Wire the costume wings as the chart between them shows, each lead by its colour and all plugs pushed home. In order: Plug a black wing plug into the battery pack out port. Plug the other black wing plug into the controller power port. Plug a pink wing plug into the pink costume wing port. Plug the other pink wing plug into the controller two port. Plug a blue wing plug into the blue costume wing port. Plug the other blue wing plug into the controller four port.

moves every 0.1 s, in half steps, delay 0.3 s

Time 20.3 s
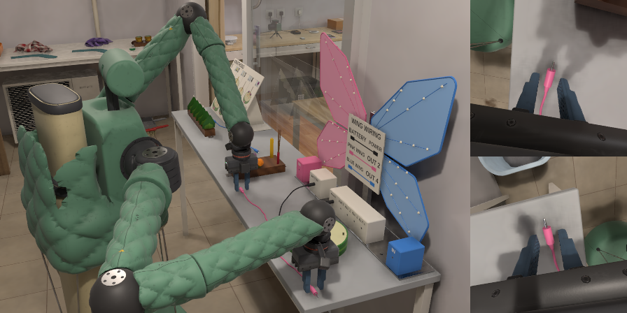C526 R547722502500600500405500470028e435675444 L503721642500600500595500530028e457578719

R497496501500500500472 L498498499499500497472
hold
hold
hold
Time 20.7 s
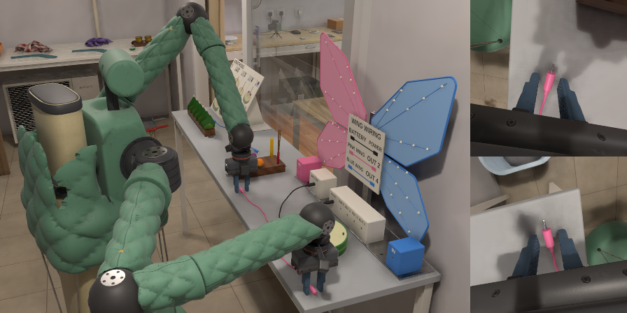C526 R547723502500600500405500470028e435675444 L503723642500600500595500530028e457578718

hold
hold
R497476501 L497474501
R497450501500498500500 L499450502500502500500e477476498
R501420509500488500500e523492500 L502422505500510500500e461464502
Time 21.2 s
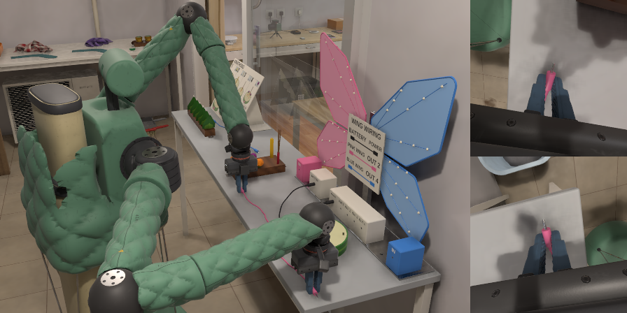C526 R547723502500600500405500470010e435675444 L503723642501600500595499530011e457577718

R505404515500478500500 L506406507500522500500e460476527
R508404523500470500500e539458500 L512404509500532500500e467496552
R510410530500464500500e536422501 L515412512499536502500e479510556
R511432534500462500500e535424503 L518432513499536502500e493518547
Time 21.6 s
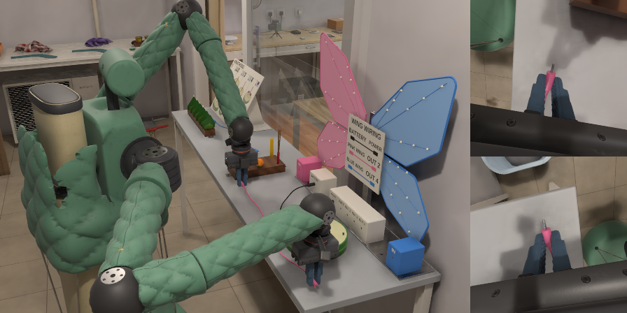C526 R547717502500600500405500468010e436674444 L503716642501600500596499528011e451572719

R514446537500462500500e542454503 L520446514500536500500e501522541
R515462540500462500500e545468505 L521462512501536498500e509530538
R516470542500462500500e545464506 L522470515500536500500e519544546
R514476546500462500500e551474507 L523476517500538500500e522548543
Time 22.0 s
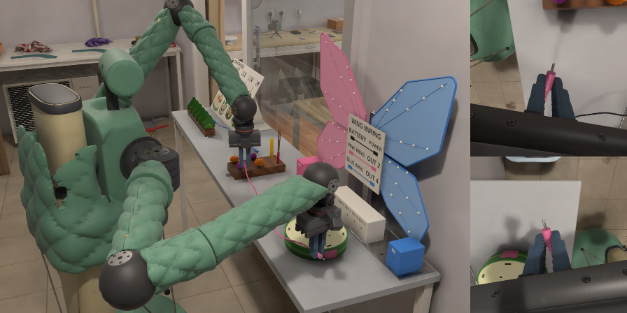C526 R549697508500600500416500445010e442662445 L507696645500600499600500503011e444572730

R515480551500464500500 L526482521500538500500
R517486551500464500500 L525488518500536500500
R517488551500462500500 L526490516501536498500
R517492551500462500500 L526492516501536498500
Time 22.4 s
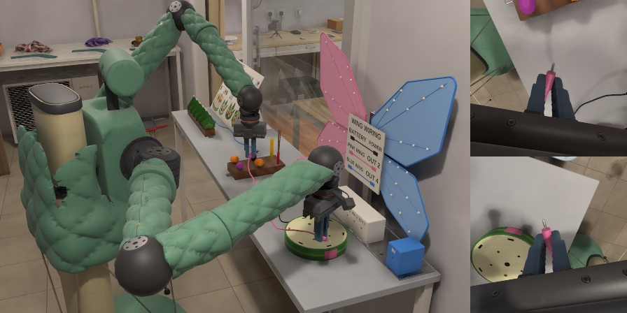C526 R553690517500600500434500424010e451656446 L512690648500600499597500477011e446579740

R516494553501462498500 L524494520500538500500
R516494553501464498500e563514514 L526496521500538500500
R518496554502464501500 L526498521500536500500
R520498555500462500500 L529498520501536498500e522534509
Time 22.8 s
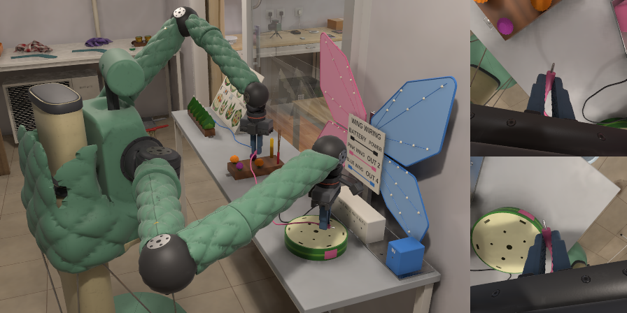C526 R557689527500600500457500410010e463657447 L518688651500600500588500452011e448586746

R520500555500462500500 L529500520500536500500e522534509
R519500557500462500500 L529502520500538500500e522536509
R521502557500462500500 L531504520500538500500
R525506559501464498500 L534506522501536498500
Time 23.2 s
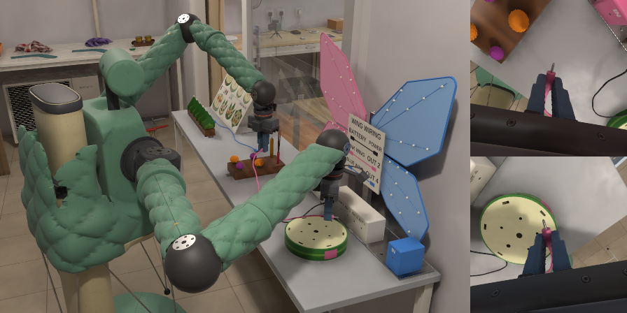C526 R562689538500600500482500402010e475659450 L524688656500600500572500430011e451593751

R526510561501464498500 L538510525501536498500
R530520561500468500500 L539522526500530500500
R533528560500474500500 L542530525500524500500e532544501
R529530547500482500500 L537530521501518498500e529536496
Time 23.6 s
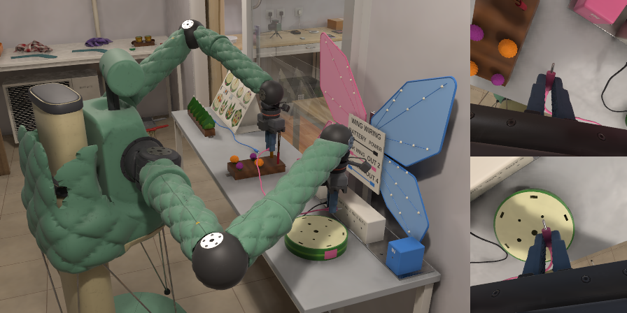C526 R567690550500600500510500400010e489661455 L531690660500600500550500414011e454600754

R519522533501488498500 L525524514501512498500e523530496
R509510516 L510512506e517520496
Le513512494
hold
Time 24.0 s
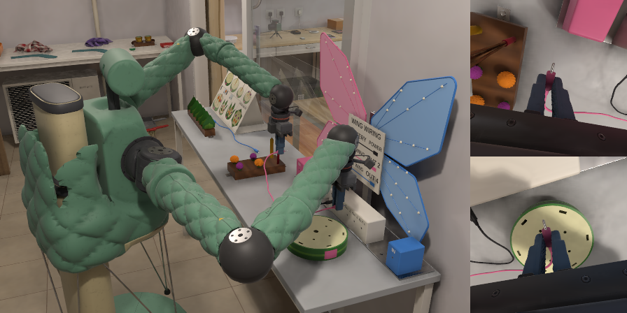C526 R573695561499600500527500404010e502662461 L539695664499600500535500406011e458608756

hold
hold
hold
R497496501
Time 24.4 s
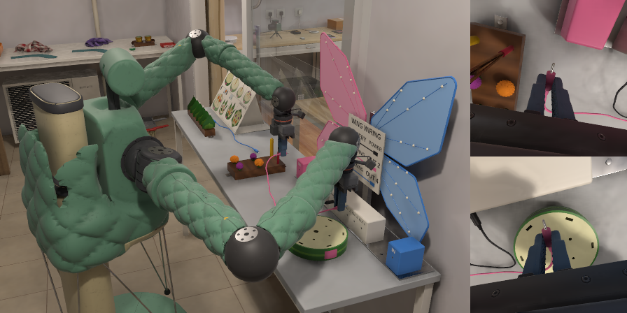C526 R575698564500600501531501405010e503662462 L542697666500600500531500405011e459609756

R495502507 L500502496500502500500
R494512515 L505512487
R494526526 L511526476
R494538538 L517540468
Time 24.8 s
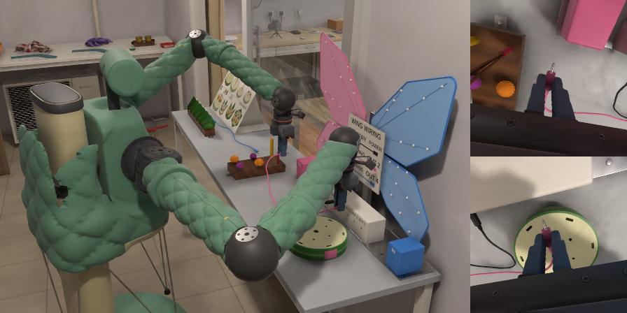C526 R575698564500600501531500405010e504662462 L542698666500600500532500405011e459609756

R495542541 L519544467e543530465
R496538533 L516540474e537528469
R501532520500500500500 L512532485e528526478
R505524510 L510524497e521528489
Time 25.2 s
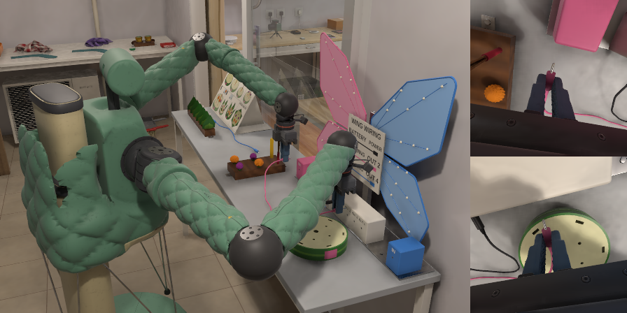C526 R575703569500600500531500405010e507663464 L544703661500600500531500405011e464612752

R508512507 L509514504e515522493
R509504505 L509506505e514516492
R507500503 L507500503
R507496503 L507496503
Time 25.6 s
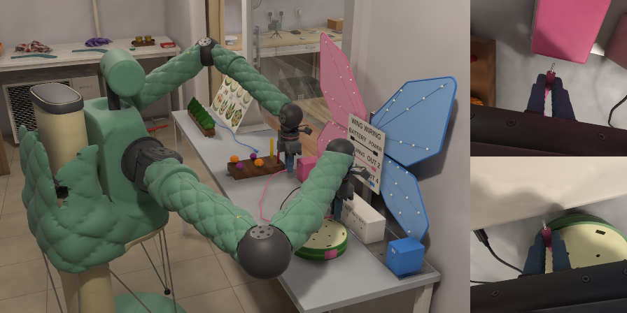C526 R575711574500600500531500405010e511664466 L547710658500600500531500405011e469616749

R509496504 L507496503
R509496504 L509498505
R506496502 L507498503
hold
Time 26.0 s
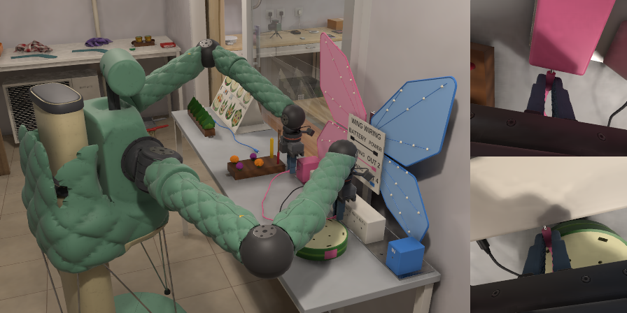C526 R577712575500600500531500405010e512665467 L550712658500600500531500405011e469617748

hold
R499496502
hold
R503496503 L501496503
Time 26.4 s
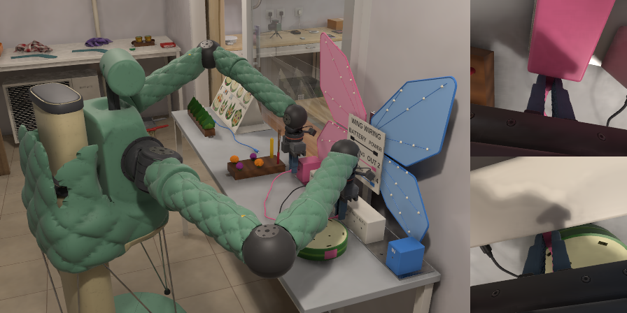C526 R579712575499600500531500405010e513665468 L552712659500600500531500405011e470618748

R507496503 L507496505
R511496504 L510498506
R513496505 L512498507
R513496505501500496500 L512498507
R513496505 L515498506501500496500
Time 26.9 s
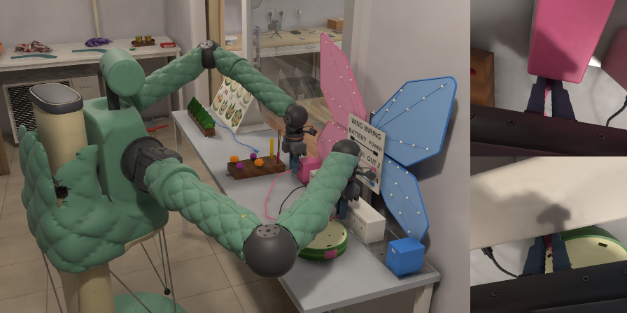C526 R580712575499600500531500405010e514665468 L552712659499600500531500405011e470619748

R513496505 L515498506
hold
hold
hold
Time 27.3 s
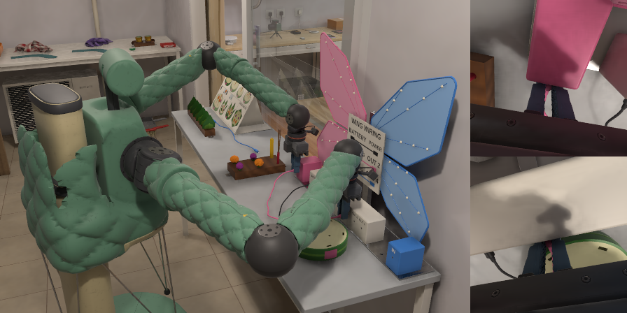C526 R581712576499600500531501405010e515665469 L554712660499600500531500405011e471620747

R499496502 L501498503
R496496500 L496498500
R494496500
hold
hold
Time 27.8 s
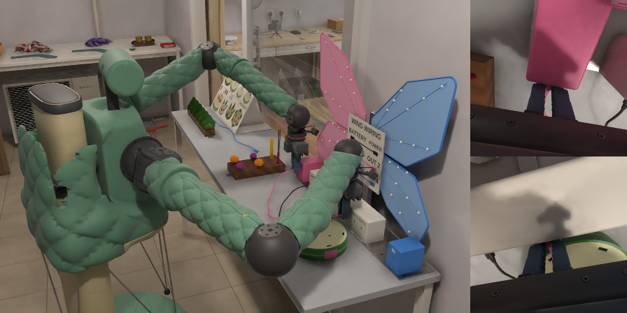C526 R581712576500600500531500405010e515666469 L554712660499600500531500405011e471620747

hold
hold
R496496500500500500514 L496496500500500500514
hold
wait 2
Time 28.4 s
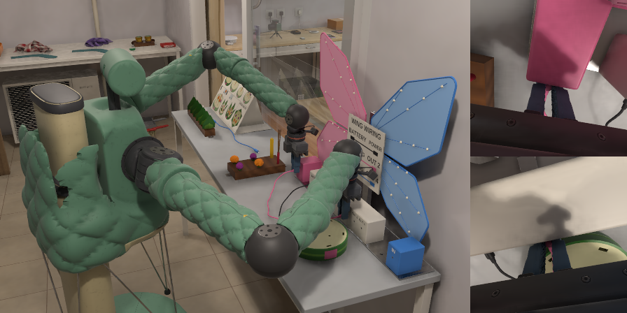C526 R581712576501600501531500405010e514665469 L554712660501600500531500405011e470619748

hold
hold
L497498501
R497496501
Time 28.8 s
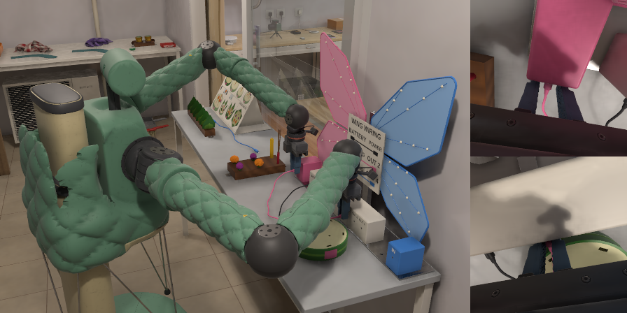C526 R581712576501600501531500405018e514665469 L554712660500600500531500405025e470619748

R496484500 L496486500
R490464498 L490464498e498486495
R472446506500502500500 L468446499500496500500e484470502
R445438520498508499500 L435440501500492500500e468462516
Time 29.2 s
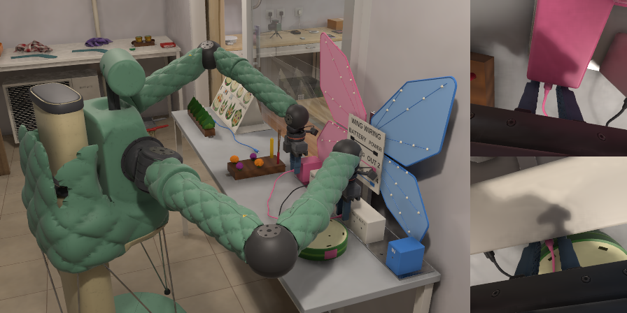C526 R581712576501600501531500405024e514665469 L554712660500600500531500405025e470619748

R425440533498514499503 L410444506500488500503e455458528
R416444541499516502500 L398448510500484500500e447456531
R415450549501516503500 L398454521499482502500e443458536
R418458557499518502500 L403460536499480502500e437464542
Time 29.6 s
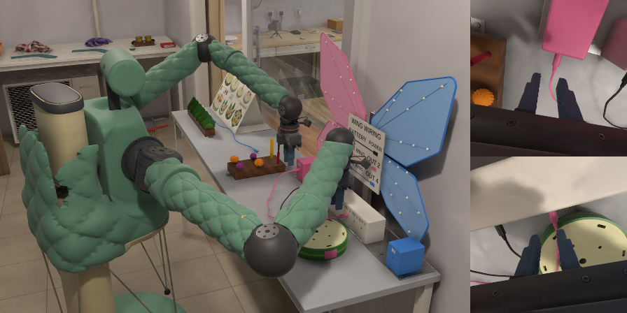C526 R574702578501600500527500404024e514665468 L545702660501600500534500406025e465612750

R423464567499522502500 L410464556499476502500e429470552
R434474577499522502500 L425474574499472502500e425480555
R444480584502522501500 L437478592501470503500e422488558
R454488585502522501500 L451486599501472503500e425498557
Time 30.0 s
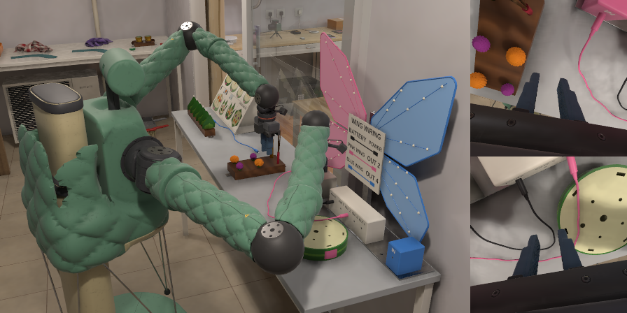C526 R557692589500600500515500401027e518665471 L525693665501600500546500411028e451601758

R461492586500522500503 L460488605501472503500e425502557
R465494585500522500500e576506582 L464492606501472503500e426506553
R467496586500522500500 L465492609502470501500e425508551
R467494581502520501500 L466492607502472501500e426510547
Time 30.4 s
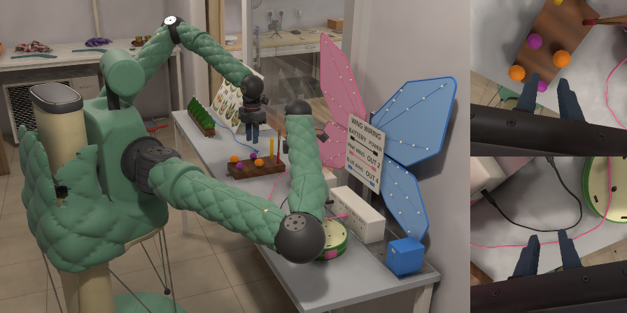C526 R547689603500600500501500400027e532668484 L514690681500600500562500421028e433597771

R467494581502520501500 L466492605502472501503e428512543
R467496586500522500500 L466492607501470503500e427514540
R467496586500522500500 L466492607501472503500e428516537
R468496584500520500500 L467492607502472501500e429518535
